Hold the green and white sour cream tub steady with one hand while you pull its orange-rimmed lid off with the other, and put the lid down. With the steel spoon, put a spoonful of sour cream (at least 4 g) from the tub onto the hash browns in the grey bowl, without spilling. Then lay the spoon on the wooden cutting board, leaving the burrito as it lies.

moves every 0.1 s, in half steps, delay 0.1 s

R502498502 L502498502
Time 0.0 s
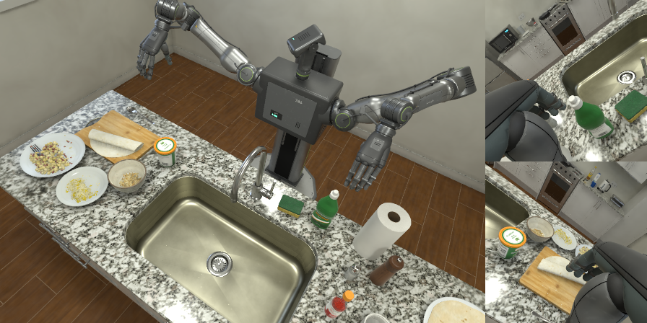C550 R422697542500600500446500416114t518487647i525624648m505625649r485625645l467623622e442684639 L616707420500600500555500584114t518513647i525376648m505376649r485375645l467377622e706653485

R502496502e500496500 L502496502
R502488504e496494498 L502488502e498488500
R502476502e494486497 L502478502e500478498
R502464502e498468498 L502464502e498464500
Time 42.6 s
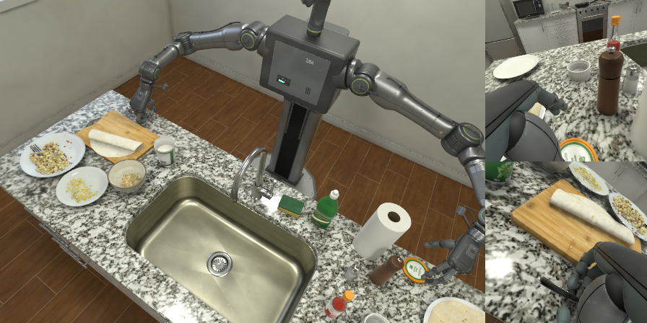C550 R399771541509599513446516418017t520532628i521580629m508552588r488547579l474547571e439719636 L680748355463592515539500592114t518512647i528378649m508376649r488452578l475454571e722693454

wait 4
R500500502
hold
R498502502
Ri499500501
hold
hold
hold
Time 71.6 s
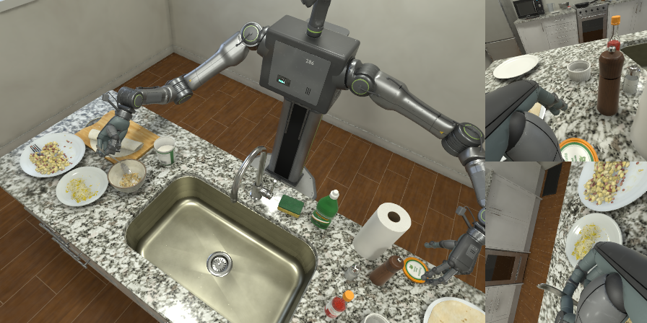C550 R388723436516521403428569503000t521547627i523560629m508553575r488551567l474549561e439732553 L680748355463592515539500592114t518512647i528378649m508376649r488452578l475454571e722692454

R461508516500518456500
R462512518500518456500
R464512518500518456500
R464514518500516456500
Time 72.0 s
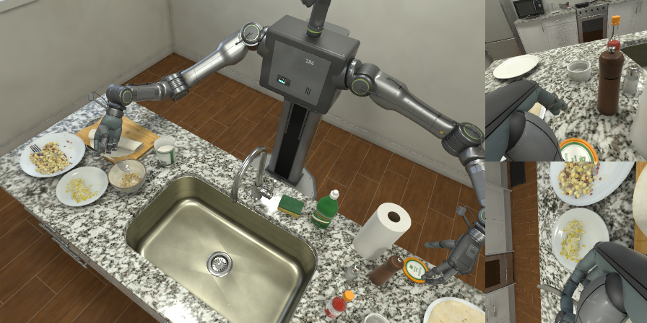C550 R381724437510517402450586510000t521547627i523560629m508553575r488551567l474549561e436726552 L680748355463592515539500592114t518512647i528378649m508376649r488452578l475454571e722692454

R466514519500516456500
R468514519498518454500
R472518521498518454500
R478522520494518456500
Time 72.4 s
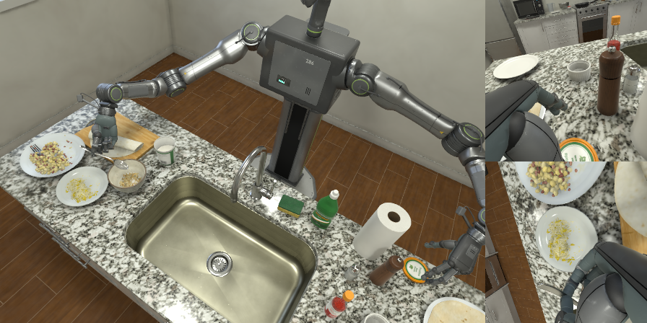C550 R375727440505514401475596513000t521547627i523560629m508553575r488551567l474549561e433720551 L680748355463592515539500592114t518512647i528378649m508376649r488452578l475454571e722692454

R484526522492518457500
R490532523490518457500
R494534523490518457500
R494534523488516457500
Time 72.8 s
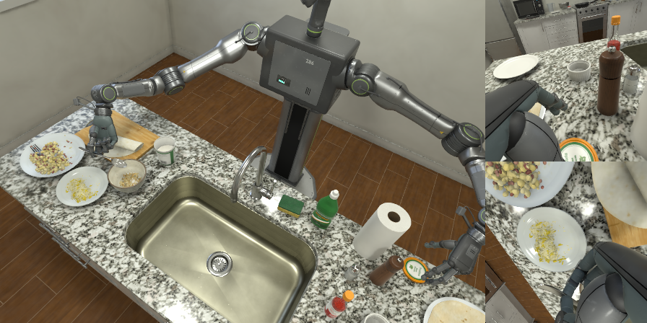C550 R371731443497510401502599510000t521547627i523560629m508553575r488551567l474549561e432718552 L680748355463592515539500592114t518512647i528378649m508376649r488452578l475454571e722692454

R494534523488516457500
R496532522488516459500
R496530520490516461500
R496522517491512469500
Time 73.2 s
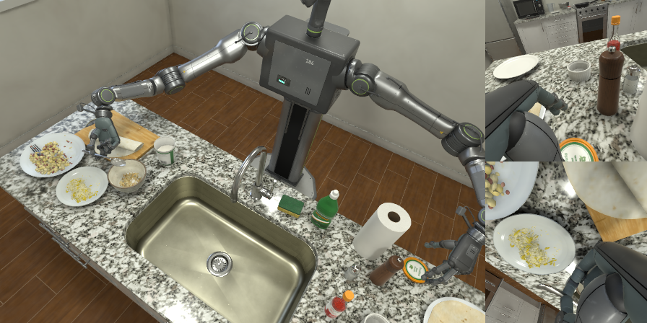C550 R370737446489505401528596501000t521547627i523560629m508553575r488551567l474549561e432720555 L680748355463592515539500592114t518512647i528378649m508376649r488452578l475454571e722693454

R497516514494508477500
hold
R501504506497502494500
R500500504
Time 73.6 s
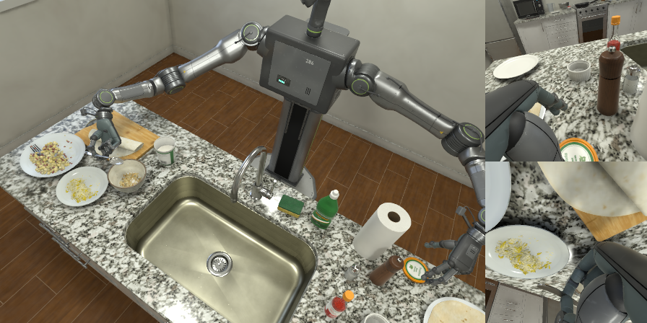C550 R369740448484503401542591495000t521547627i523560629m508553575r488551567l474549561e432721557 L680748355463592515539500592114t518512647i528378649m508376649r488452578l475454571e722693454

hold
hold
hold
hold
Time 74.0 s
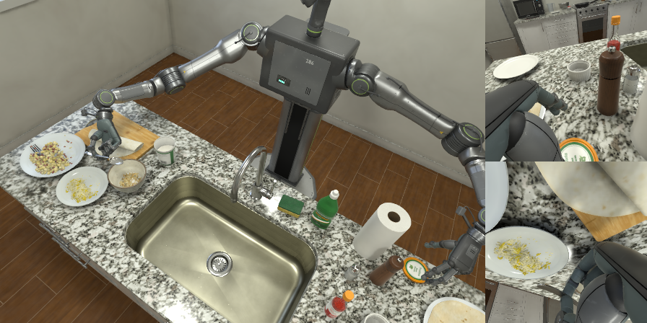C550 R369741448483502401543590495000t521547627i523560629m508553575r488551567l474549561e432722557 L680748355463592515539500592114t518512647i528378649m508376649r488452578l475454571e722693454

hold
hold
hold
hold
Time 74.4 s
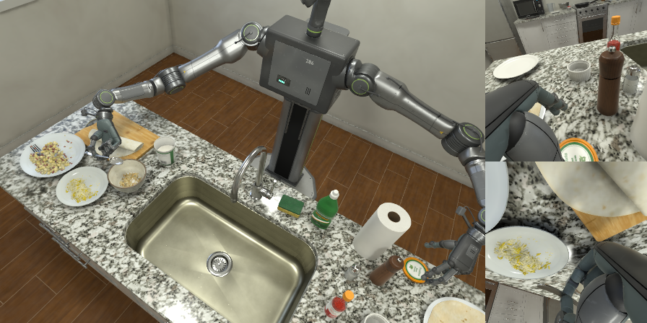C550 R369740448483502401543590495000t521547627i523560629m508553575r488551567l474549561e432722557 L680748355463592515539500592114t518512647i528378649m508376649r488452578l475454571e722693454

hold
hold
hold
hold
